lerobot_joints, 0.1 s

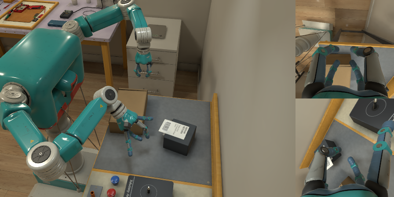R joints 78 59 -57 119 50 -94 -97, 547 -229 948, 68 -14 -72, -71 15 -69, 26, tips 0 -20 123, 94 0 110, 0 20 123, -94 0 110. L joints 98 60 -77 106 -76 88 118, 450 196 928, 0 0 -100, 63 78 0, 40, tips 0 27 123, 27 0 123, 0 -27 123, -27 0 123. Torso joints 330. Base. Camera 696 -844 1735, -15 72 -68, 98 21 0
{"right_j1.pos": 77.6, "right_j2.pos": 58.8, "right_j3.pos": -57.0, "right_j4.pos": 119.0, "right_j5.pos": 49.7, "right_j6.pos": -94.2, "right_j7.pos": -96.9, "right_grip.pos": 21, "right_thumb_x.pos": 0.0, "right_thumb_y.pos": -20.0, "right_thumb_z.pos": 123.0, "right_index_x.pos": 94.5, "right_index_y.pos": 0.0, "right_index_z.pos": 110.1, "right_middle_x.pos": 0.0, "right_middle_y.pos": 19.5, "right_middle_z.pos": 123.4, "right_ring_x.pos": -94.4, "right_ring_y.pos": 0.0, "right_ring_z.pos": 110.2, "left_j1.pos": 98.3, "left_j2.pos": 60.5, "left_j3.pos": -77.4, "left_j4.pos": 106.4, "left_j5.pos": -75.8, "left_j6.pos": 88.3, "left_j7.pos": 117.6, "left_grip.pos": 32, "left_thumb_x.pos": 0.0, "left_thumb_y.pos": 26.8, "left_thumb_z.pos": 123.4, "left_index_x.pos": 26.7, "left_index_y.pos": 0.0, "left_index_z.pos": 123.1, "left_middle_x.pos": 0.0, "left_middle_y.pos": -26.7, "left_middle_z.pos": 123.3, "left_ring_x.pos": -26.6, "left_ring_y.pos": 0.0, "left_ring_z.pos": 123.3, "t1.pos": 329.5, "forward.pos": 0.0, "left.pos": 0.0, "turn_left.pos": 0.0}

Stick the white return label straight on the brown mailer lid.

{"right_j1.pos": 78.5, "right_j2.pos": 55.8, "right_j3.pos": -58.0, "right_j4.pos": 117.2, "right_j5.pos": 48.7, "right_j6.pos": -95.0, "right_j7.pos": -96.2, "right_grip.pos": 21, "right_thumb_x.pos": 0.0, "right_thumb_y.pos": -19.8, "right_thumb_z.pos": 123.4, "right_index_x.pos": 96.5, "right_index_y.pos": 0.0, "right_index_z.pos": 108.2, "right_middle_x.pos": 0.0, "right_middle_y.pos": 19.4, "right_middle_z.pos": 123.6, "right_ring_x.pos": -96.9, "right_ring_y.pos": 0.0, "right_ring_z.pos": 108.2, "left_j1.pos": 98.3, "left_j2.pos": 60.5, "left_j3.pos": -77.4, "left_j4.pos": 106.4, "left_j5.pos": -75.8, "left_j6.pos": 88.3, "left_j7.pos": 117.6, "left_grip.pos": 32, "left_thumb_x.pos": 0.0, "left_thumb_y.pos": 26.2, "left_thumb_z.pos": 123.5, "left_index_x.pos": 27.1, "left_index_y.pos": 0.0, "left_index_z.pos": 123.3, "left_middle_x.pos": 0.0, "left_middle_y.pos": -27.1, "left_middle_z.pos": 123.1, "left_ring_x.pos": -27.0, "left_ring_y.pos": 0.0, "left_ring_z.pos": 123.4, "t1.pos": 329.5, "forward.pos": 0.0, "left.pos": 0.0, "turn_left.pos": 0.0}
